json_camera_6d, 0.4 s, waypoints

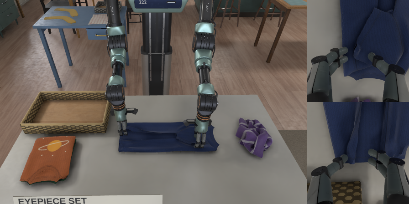R -146 134 1119, 8 75 65, 1 66 -75, 47, tips 0 -33 146, 12 31 147, -12 32 146. L 211 184 1057, -5 78 62, -1 -62 78, 47, tips 0 32 146, 12 -31 147, -12 -32 147. Base. Camera 872, 0 -75 -66
{"right": {"position": [-0.146, 0.134, 1.119], "rotation": [0.996, -0.070, -0.048, 0.010, 0.657, -0.754], "gripper": 0.047, "thumb": [0.000, -0.033, 0.146], "index": [0.012, 0.031, 0.147], "middle": [-0.012, 0.032, 0.146]}, "left": {"position": [0.211, 0.184, 1.057], "rotation": [-0.999, -0.034, -0.039, -0.009, -0.623, 0.782], "gripper": 0.047, "thumb": [0.000, 0.032, 0.146], "index": [0.012, -0.031, 0.147], "middle": [-0.012, -0.032, 0.147]}, "base": [0.000, 0.000, 0.000]}

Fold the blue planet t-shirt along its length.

{"right": {"position": [-0.146, 0.138, 1.115], "rotation": [0.996, -0.070, -0.048, 0.010, 0.656, -0.755], "gripper": 0.047, "thumb": [0.000, -0.033, 0.146], "index": [0.012, 0.032, 0.147], "middle": [-0.012, 0.031, 0.146]}, "left": {"position": [0.211, 0.187, 1.051], "rotation": [-0.999, -0.034, -0.038, -0.010, -0.612, 0.791], "gripper": 0.047, "thumb": [0.000, 0.033, 0.145], "index": [0.012, -0.032, 0.147], "middle": [-0.012, -0.031, 0.147]}, "base": [0.000, 0.000, 0.000]}
